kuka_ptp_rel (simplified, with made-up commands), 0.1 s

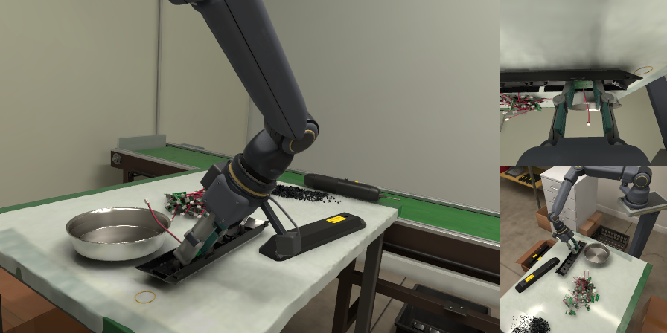R joints 38 84 52 86 -40 61 -115, 481 49 29, -40 39 -83, -70 -71 0, 31. Camera 407 -451 261, 27 94 -21, 96 -26 8

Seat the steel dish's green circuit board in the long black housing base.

PTP_REL {A1 0.21, A2 -0.89, A3 0.21, A4 1.01, A5 0.01, A6 -0.45, A7 0.46}
GRIP(0.7)
